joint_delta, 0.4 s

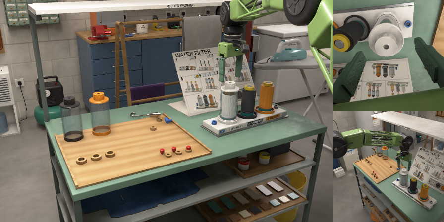R joints 9 45 61 0 74 154, 1026 -146 218, 0 0 -100, -29 96 0, 86. Torso joints 546. Base. Camera -56 568 592, 86 -35 -38, -38 -92 0

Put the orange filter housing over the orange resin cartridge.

R477486500500513375508 B500500500
